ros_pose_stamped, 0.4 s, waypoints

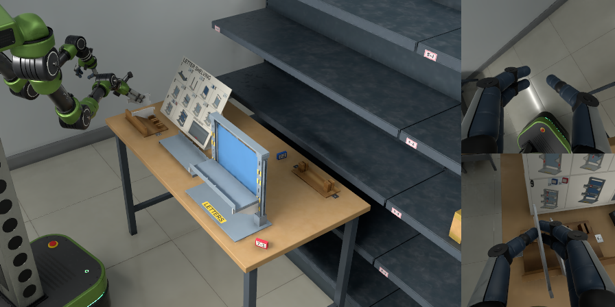R 719 55 111, 68 -33 -66, -36 -93 9, 0, tips 0 -7 144, 12 7 146, -12 7 146. L 658 405 138, 10 53 -84, 61 -70 -37, 25, tips 0 22 146, 12 -20 146, -12 -20 146. Base. Camera -772 -1836 1421, 62 54 -57, 66 -75 0
right_pose: {position: {x: 0.7185, y: 0.0547, z: 0.1108}, orientation: {x: 0.899, y: -0.149, z: 0.396, w: 0.116}}
right_gripper: {position: 0.0000}
right_thumb: {thumb_x: 0.0000, thumb_y: -0.0068, thumb_z: 0.1443}
right_index: {index_x: 0.0115, index_y: 0.0072, index_z: 0.1462}
right_middle: {middle_x: -0.0115, middle_y: 0.0071, middle_z: 0.1464}
left_pose: {position: {x: 0.6584, y: 0.4047, z: 0.1380}, orientation: {x: -0.913, y: -0.295, z: -0.136, w: 0.247}}
left_gripper: {position: 0.0246}
left_thumb: {thumb_x: 0.0000, thumb_y: 0.0216, thumb_z: 0.1455}
left_index: {index_x: 0.0115, index_y: -0.0201, index_z: 0.1464}
left_middle: {middle_x: -0.0115, middle_y: -0.0201, middle_z: 0.1465}
base: {forward: 0.0000, left: 0.0000, turn_left: 0.000}

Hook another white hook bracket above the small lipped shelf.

right_pose: {position: {x: 0.6644, y: -0.0892, z: 0.1747}, orientation: {x: 0.898, y: -0.173, z: 0.387, w: 0.114}}
right_thumb: {thumb_x: 0.0000, thumb_y: 0.0181, thumb_z: 0.1283}
right_index: {index_x: 0.0115, index_y: -0.0148, index_z: 0.1352}
right_middle: {middle_x: -0.0115, middle_y: -0.0144, middle_z: 0.1344}
left_pose: {position: {x: 0.6582, y: 0.4044, z: 0.1382}, orientation: {x: -0.913, y: -0.295, z: -0.137, w: 0.248}}
left_gripper: {position: 0.0247}
left_index: {index_x: 0.0115, index_y: -0.0211, index_z: 0.1463}
left_middle: {middle_x: -0.0115, middle_y: -0.0202, middle_z: 0.1464}
base: {forward: -0.0001, left: 0.0001, turn_left: 0.000}
